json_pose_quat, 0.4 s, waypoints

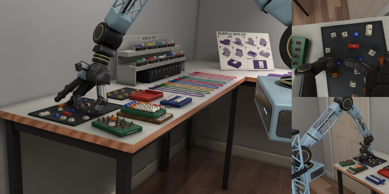R 730 -113 11, 17 33 -93, 90 -44 1, 17, tips 0 -21 158, 30 125 157, 0 19 160, -30 125 157. Camera 286 900 340, 21 -95 -24, -97 -23 4
{"arm": {"position": [0.730, -0.113, 0.011], "rotation": [0.096, -0.832, -0.522, -0.165], "gripper": 0.017, "thumb": [0.000, -0.021, 0.158], "index": [0.030, 0.125, 0.157], "middle": [0.000, 0.019, 0.160], "ring": [-0.030, 0.125, 0.157]}}

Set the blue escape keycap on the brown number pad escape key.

{"arm": {"position": [0.729, -0.113, 0.017], "rotation": [0.096, -0.836, -0.514, -0.166], "thumb": [0.000, -0.022, 0.158]}}
